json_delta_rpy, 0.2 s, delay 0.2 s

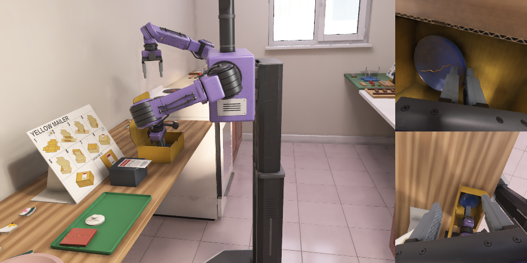R 409 -331 1192, 0 0 -100, -97 -23 0, 70. L 362 -127 868, -7 -34 -94, 18 92 -34, 14. Base. Camera 110 1423 1439, 5 -95 -30, -100 -4 -5

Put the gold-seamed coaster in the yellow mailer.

{"left": {"position": {"x": -1.7, "y": 2.2, "z": 22.6}, "rotation": {"roll": 0.1, "pitch": -0.4, "yaw": 0.0}, "grip": 0.26}}
